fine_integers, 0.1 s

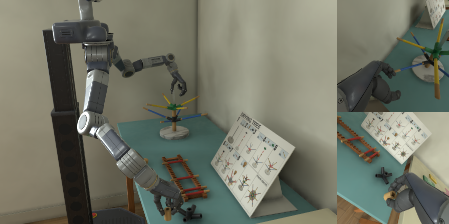R 283 -647 83, 0 -1 -100, 99 16 0, 17, tips 16 29 124, 24 61 125, 6 61 125, -10 42 56, -22 41 51. L 522 394 204, -31 -19 -93, -86 48 19, 43, tips 15 -18 125, 24 -76 125, 6 -76 125, -10 -40 66, -21 -39 60. Base. Camera 158 -1484 718, 15 94 -32, 99 -17 -3
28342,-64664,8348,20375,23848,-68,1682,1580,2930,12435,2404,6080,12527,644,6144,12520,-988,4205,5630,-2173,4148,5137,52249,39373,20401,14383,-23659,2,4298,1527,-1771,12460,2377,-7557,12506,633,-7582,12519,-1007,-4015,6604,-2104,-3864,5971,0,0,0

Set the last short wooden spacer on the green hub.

30780,-61313,10078,19856,24294,-70,224,1712,4017,12140,2296,5515,12352,621,5602,12321,-995,4348,5560,-2136,4150,5130,52242,39388,20387,14373,-23653,24,4283,1533,-1780,12461,2375,-7573,12508,630,-7587,12515,-1010,-4013,6616,-2144,-3874,5898,8,1,1
